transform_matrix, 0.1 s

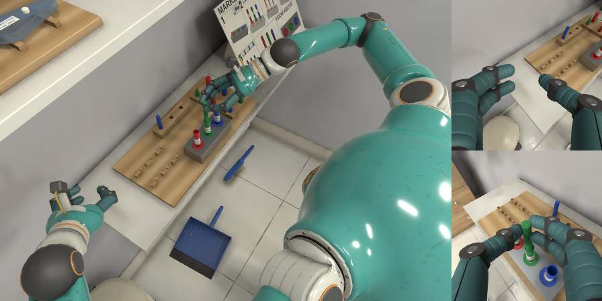R 506 7 173, 42 77 -48, 87 -50 -3, 7, tips 0 -13 146, 12 11 147, -12 11 147. L 474 372 223, 70 -43 -57, -54 -84 -2, 29, tips 0 24 145, 12 -23 146, -12 -22 146. Base. Camera 64 391 790, 40 -41 -82, -73 -69 -2
right matrix: 0.264 0.867 0.423 0.506 0.403 -0.497 0.768 0.007 0.877 -0.032 -0.480 0.173; gripper: 0.007; thumb: 0.000 -0.013 0.146; index: 0.012 0.011 0.147; middle: -0.012 0.011 0.147
left matrix: 0.476 -0.539 0.695 0.474 -0.320 -0.842 -0.434 0.372 0.819 -0.016 -0.573 0.223; gripper: 0.029; thumb: 0.000 0.024 0.145; index: 0.012 -0.023 0.146; middle: -0.012 -0.022 0.146
base: 0.000 0.000 0.000

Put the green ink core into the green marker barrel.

right matrix: 0.263 0.867 0.423 0.506 0.402 -0.497 0.769 0.008 0.877 -0.032 -0.480 0.158; gripper: 0.000; thumb: 0.000 -0.007 0.143; index: 0.012 0.006 0.145; middle: -0.012 0.008 0.145
